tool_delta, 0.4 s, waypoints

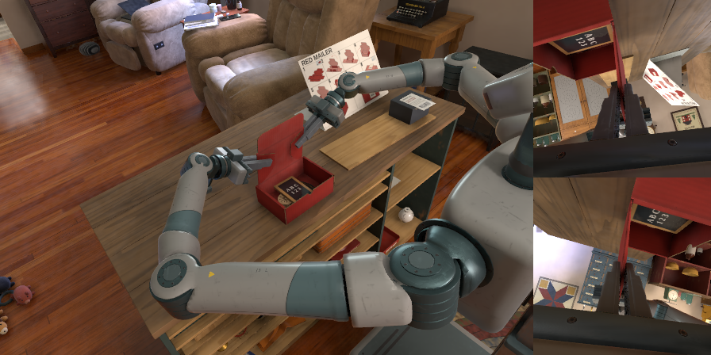R 29 698 944, -72 45 -53, 64 13 -76, 7. L -74 699 860, 66 45 60, -62 -13 78, 8. Base. Camera 863, -7 66 74, 99 10 0

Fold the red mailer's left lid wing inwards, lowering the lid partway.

R506531505520500464493 L507469502480500536498 B500501500
